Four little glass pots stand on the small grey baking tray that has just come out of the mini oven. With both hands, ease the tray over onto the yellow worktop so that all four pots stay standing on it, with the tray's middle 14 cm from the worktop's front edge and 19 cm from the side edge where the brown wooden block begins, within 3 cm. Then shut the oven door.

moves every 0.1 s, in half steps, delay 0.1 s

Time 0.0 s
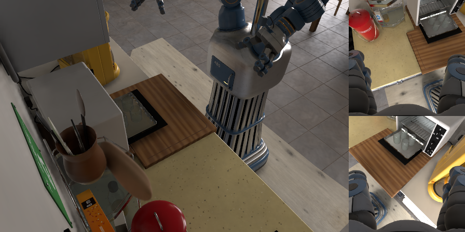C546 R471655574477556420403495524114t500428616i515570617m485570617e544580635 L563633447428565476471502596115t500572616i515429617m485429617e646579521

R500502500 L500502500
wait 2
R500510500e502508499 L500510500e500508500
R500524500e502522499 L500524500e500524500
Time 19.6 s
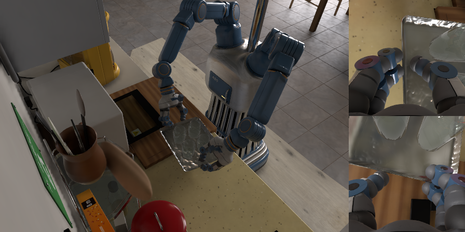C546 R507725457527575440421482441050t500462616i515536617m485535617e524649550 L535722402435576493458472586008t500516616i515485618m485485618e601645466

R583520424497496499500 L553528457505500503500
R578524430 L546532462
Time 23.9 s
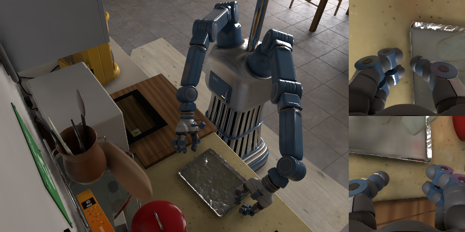C546 R515735433502568427429450451052t500462616i515536617m485536618e535661539 L563736371437575481441470575010t500517616i515484617m485485617e609679457

R500436538499502511500t500482500i500518500m500518500 L519424519498500501500t500517500i500482500m500482501
R494434552502504520500 L520416529495502497500t500519500i500480500m500480501
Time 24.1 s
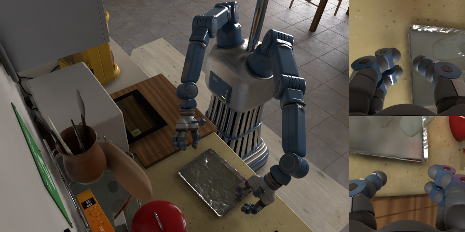C546 R516730435501568427429449451061t500457616i515541617m485541618e535657540 L564731371437575480441470575019t500522616i515480617m485480617e610674457

R487440563504504526500 L519416538491504492500t500520500i500479500m500479500e512372536
R477448571504506526500 L516422549486504490500t500520500i500479500m500479500e511370547
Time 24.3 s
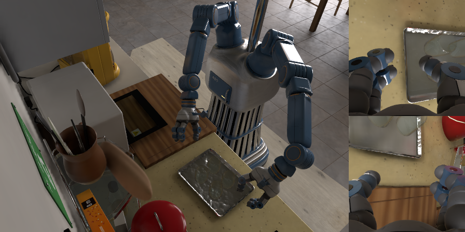C546 R515721442493568427434442452084t500446616i515552618m485552618e537642546 L566720375438575479441473576045t500535616i515467618m485468618e612653461

R469460578504506526500 L511430559486504488500t500520500i500480500m500480500e512378557
R466472583504506524500 L507438567486506488500
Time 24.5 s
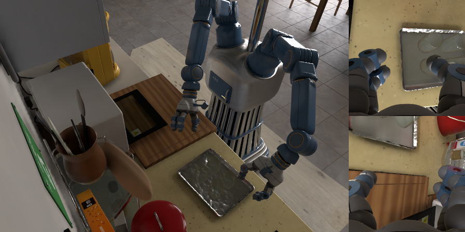C546 R513717448487568428437438453088t500444616i515554617m485554618e538637549 L568713379440576476441478578061t500543616i515459618m485459618e613646464

R460484583504506524500 L505446572486506490500
R455494580503504522500 L502452577488504489500
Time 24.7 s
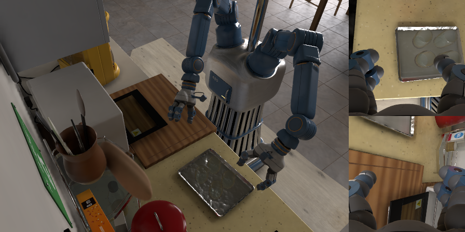C546 R509713457479567429442433453089t500443616i515555617m485555618e538630554 L568706386443577473442485580082t500553616i515449618m485449618e615634471

R454506570503504522500e471480541 L500458584488504489500
R454514559503504522500e471492528 L498464583488504489500
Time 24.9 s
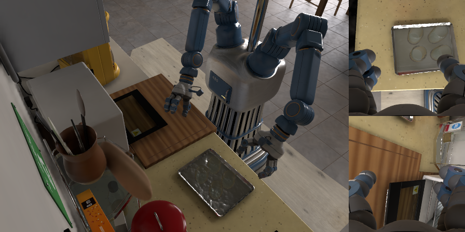C546 R503712467471565430449428453089t500443616i515555617m485555618e534625562 L569699397446578469443493582089t500557616i515445618m485446618e618620482

R450528552503506522500e473504515 L498478559493504492500
R445538545502506525500e472516505 L500490532497502497500
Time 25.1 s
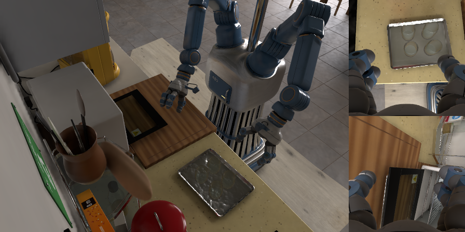C546 R498714474464563431455424453089t500443616i515555617m485555618e531626564 L568695406448578466444499583089t500557616i515445618m485445618e620615488

R445548533503504522500e473528494 L499500511
R452546520502504518500e477532487 L499502503
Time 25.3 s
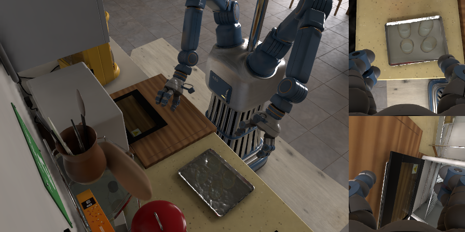C546 R492718478457560433461420454089t500443616i515555617m485555618e528629563 L568694408449579465444500583089t500557616i515445618m485445618e621614490

R462540512e479530488
R473532509500502506500e482524491
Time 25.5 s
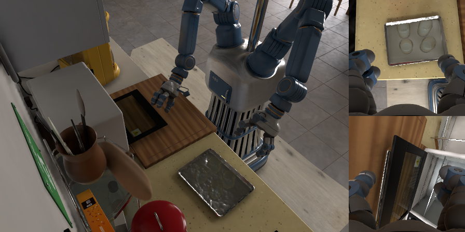C546 R488722480453559434464419454089t500443616i515555617m485555618e526630563 L568694408449579465444500583089t500557616i515445618m485445618e621614490

R485518505
hold
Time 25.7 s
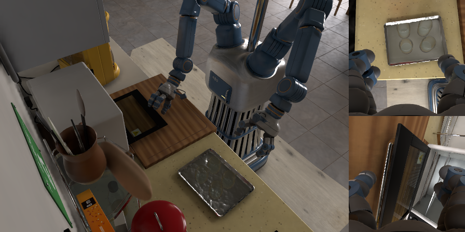C546 R484726481451557434466418454089t500443616i515555617m485555618e524634561 L568694408449579465444500583089t500557616i515445618m485445618e621614490

hold
hold
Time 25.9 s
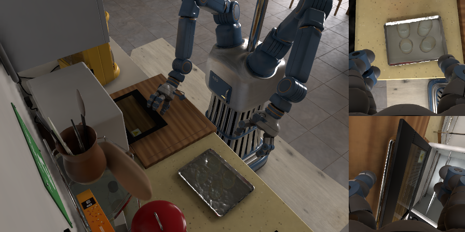C546 R484726481451557434466418454089t500443616i515555617m485555618e524634561 L568694408449579465444500583089t500557616i515445618m485445618e621614490

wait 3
L501504502
hold
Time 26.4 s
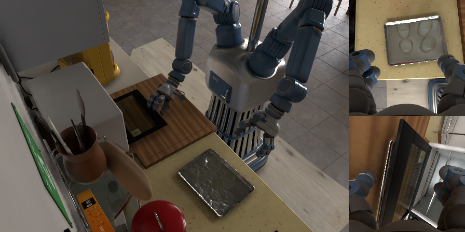C546 R484726481451557434466418454089t500443616i515555617m485555618e524634561 L568694408449579465444500583090t500557616i515445618m485445618e621614490

L500502500
hold
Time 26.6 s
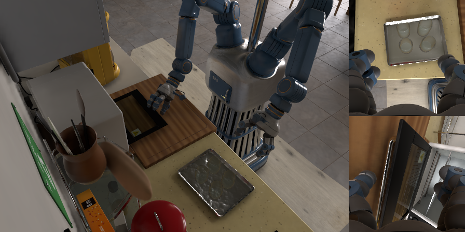C546 R484726481451557434466418454089t500443616i515555617m485555618e524634561 L568694408449579465444500583090t500557616i515445618m485445618e621614490

R497504499
R487506492
R476508485
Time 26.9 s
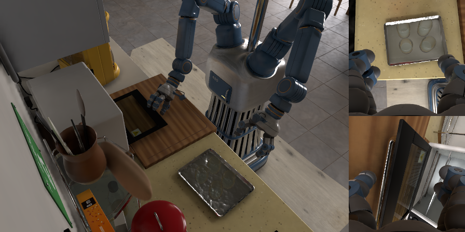C546 R483726480451557434466418454089t500443616i515555617m485555618e523635561 L568694408449579465444500583090t500557616i515445618m485445618e621614490

R470506480
R471500482
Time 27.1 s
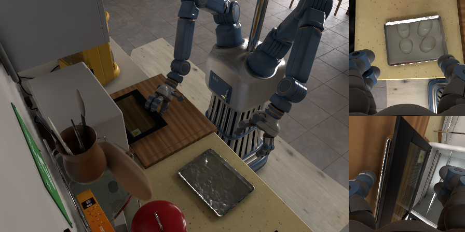C546 R481727479451557434466418454089t500443616i515555617m485555618e523636561 L568694408449579465444500583090t500557616i515445618m485445618e621614490

R482484489
R494466496
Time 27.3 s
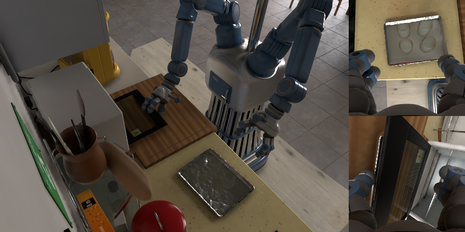C546 R478727477451557434466418454089t500443616i515555617m485555618e522637560 L568694408449579465444500583090t500557616i515445618m485445618e621614490

R494440496
R492426494
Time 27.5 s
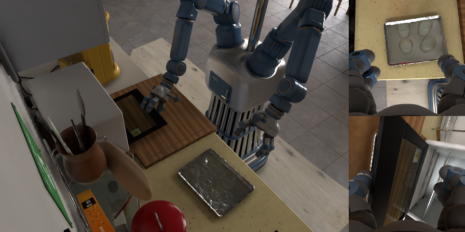C546 R477723476451558434466418454092t500441616i515555617m485555618e524634561 L568694408449579465444500583090t500557616i515445618m485445618e621614490

R487418492t500503500
R481416487497500503500t500504500
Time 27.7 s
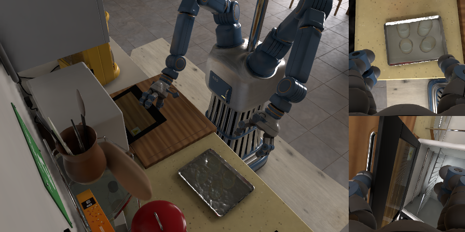C546 R476714476451557434466418454092t500441616i515555617m485555618e528629563 L568694408449579465444500583090t500557616i515445618m485445618e621614490

R476418485493500504500
R474422483491500505500t500504500
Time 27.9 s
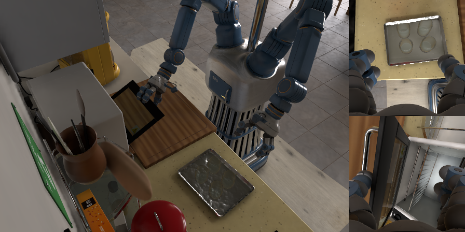C546 R474705474451556433467417455091t500441616i515555617m485555618e529627564 L568694408449579465444500583090t500557616i515445618m485445618e621614490

R467426482492500507500
R459428478492500507500t500504501
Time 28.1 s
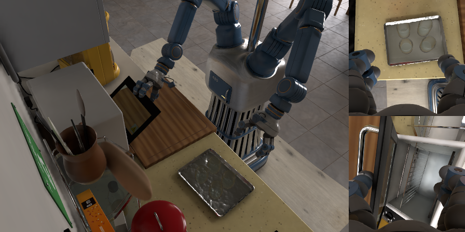C546 R470697472450552431469415458090t500442615i515555617m485555618e530625565 L568694408449579465444500583090t500557616i515445618m485445618e621614490

R453434473490500508500
R450442470490500508500
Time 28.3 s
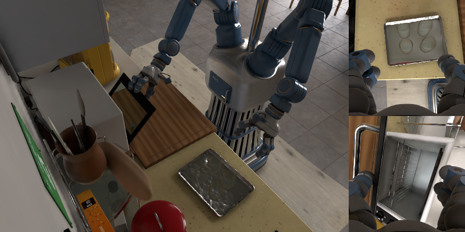C546 R465689469448549430471413461091t500442615i515555617m485555618e529626564 L568694408449579465444500583090t500557616i515445618m485445618e621614490

R447450467490500508500t500505501
R447458467492500507500
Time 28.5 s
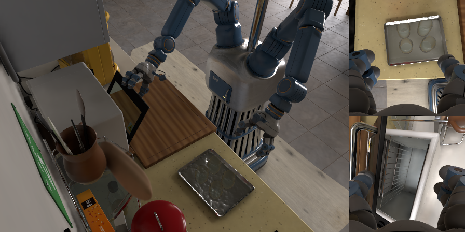C546 R460683466447544428473410464090t500442616i515555617m485555618e528629563 L568694408449579465444500583090t500557616i515445618m485445618e621614490

R452468469492500507500
R458478474494500506500
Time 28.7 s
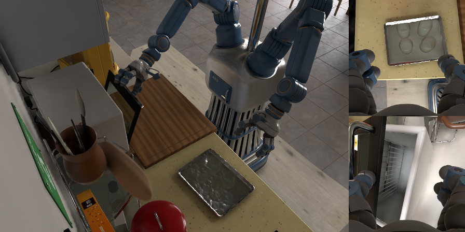C546 R454679462446541427475409467090t500443616i515555617m485555618e526633561 L568694408449579465444500583090t500557616i515445618m485445618e621614490

R461486477495500504500
R466492480
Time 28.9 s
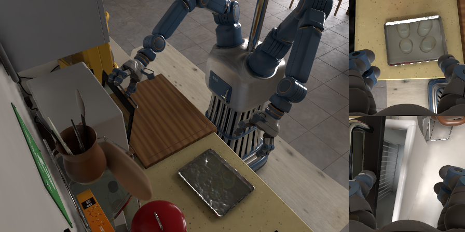C546 R450677459445539426477408469089t500443616i515555617m485555618e524637558 L568694408449579465444500583090t500557616i515445618m485445618e621614490

R471496482
R476498485
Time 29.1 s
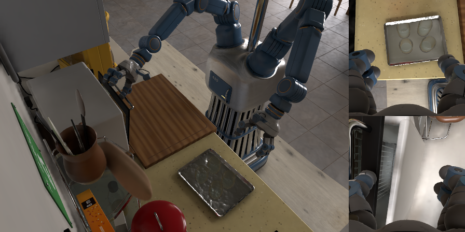C546 R446676457445538425477408469089t500444616i515555617m485555618e523641556 L568694408449579465444500583090t500557616i515445618m485445618e621614490

R481498487
R486500490
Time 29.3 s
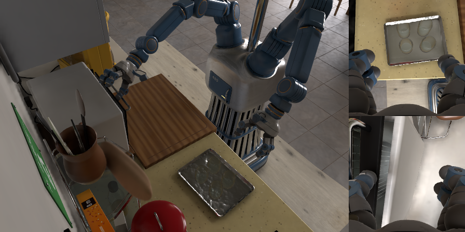C546 R444675456445538425477408469088t500444616i515555617m485555618e523643555 L568694408449579465444500583090t500557616i515445618m485445618e621614490

Rt500501500
R499502498t500498500
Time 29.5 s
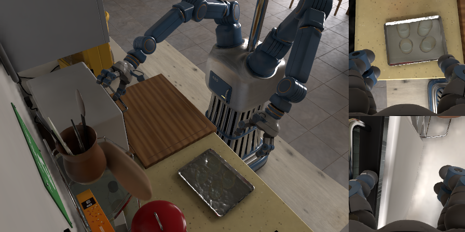C546 R442675454445538425477408469087t500446616i515555617m485555618e522647553 L568694408449579465444500583090t500557616i515445618m485445618e621614490

hold
Rt500498500
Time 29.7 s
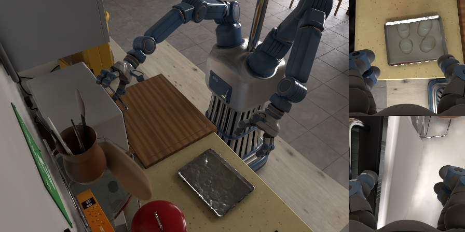C546 R442675454445538425477407470087t500445616i515555617m485555618e522647553 L568694408449579465444500583090t500557616i515445618m485445618e621614490

R503502501t500498499
R516502511t500498499
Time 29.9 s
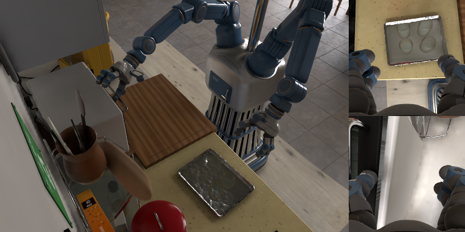C546 R442675454445538425477407470088t500444616i515555617m485555618e522646553 L568694408449579465444500583090t500557616i515445618m485445618e621614490

R535500524
R557494538
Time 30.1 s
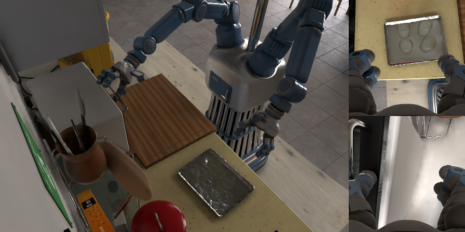C546 R443675455445538426477407470089t500443616i515555617m485555618e523644554 L568694408449579465444500583090t500557616i515445618m485445618e621614490

R570494546
R573494548
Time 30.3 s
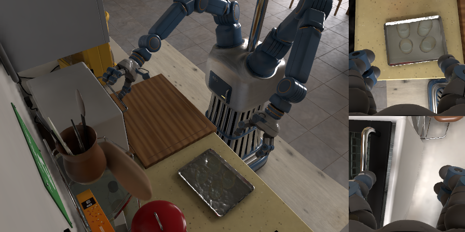C546 R451674460445537425478407470090t500443615i515555617m485555618e526631562 L568694408449579465444500583090t500557616i515445618m485445618e621614489

R570496546
R559496539
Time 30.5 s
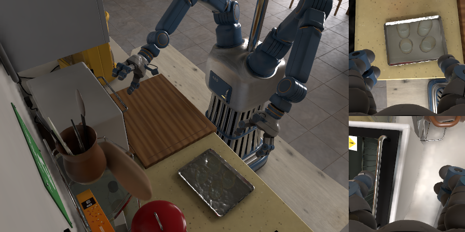C546 R457674464445537425478407470090t500443615i515555617m485555618e528627565 L568694408449579465444500583090t500557616i515445618m485445618e621614489

R546496531
R523500518
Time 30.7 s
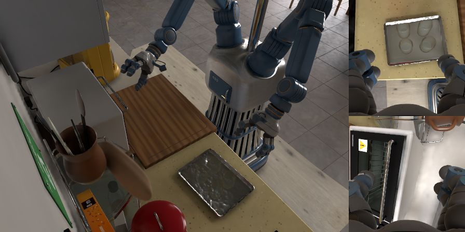C546 R465673469445537425478407470090t500442615i515555617m485555618e532619571 L568694408449579465444500583090t500557616i515445618m485445618e621614489

hold
R500502500
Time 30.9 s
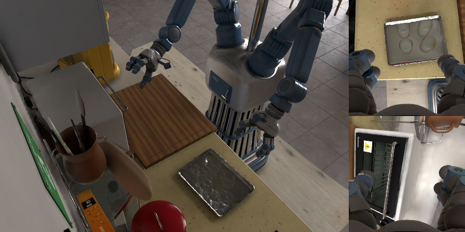C546 R467673471445538425478407470090t500442615i515555617m485555618e532619572 L568694408449579465444500583090t500557616i515445618m485445618e621614490

hold
hold
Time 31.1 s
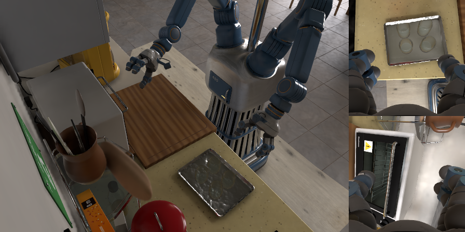C546 R467673471445538425477407470090t500442615i515555617m485555618e532619572 L568694408449579465444500583090t500557616i515445618m485445618e621614490

hold
hold
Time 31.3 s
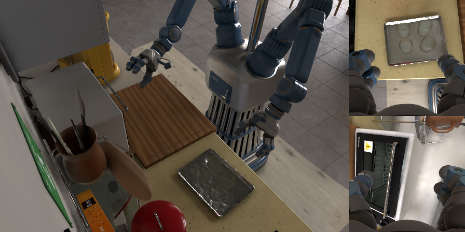C546 R467673471445538425477407470090t500442615i515555617m485555618e532619572 L568694408449579465444500583090t500557616i515445618m485445618e621614490

hold
hold
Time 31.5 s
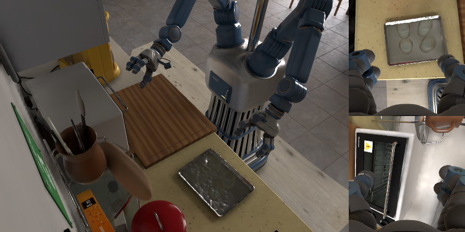C546 R467673471445538425477407470090t500442615i515555617m485555618e532619572 L568694408449579465444500583090t500557616i515445618m485445618e621614490

hold
hold
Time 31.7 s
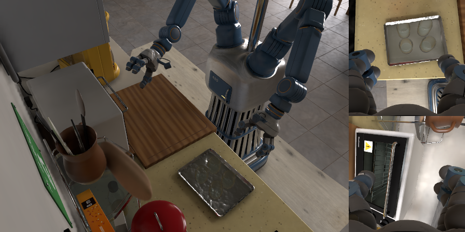C546 R467673471445538425477407470090t500442615i515555617m485555618e532619572 L568694408449579465444500583090t500557616i515445618m485445618e621614490

hold
hold
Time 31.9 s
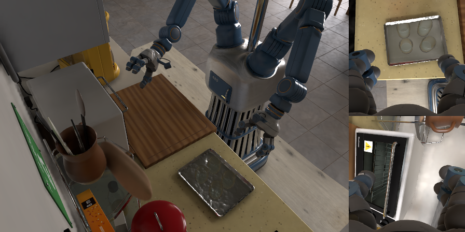C546 R467673471445538425477407470090t500442615i515555617m485555618e532619572 L568694408449579465444500583090t500557616i515445618m485445618e621614490

hold
hold
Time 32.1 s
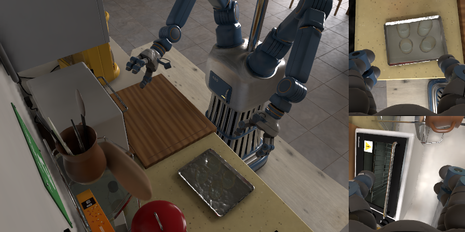C546 R467673471445538425477407470090t500442615i515555617m485555618e532619572 L568694408449579465444500583090t500557616i515445618m485445618e621614490

done
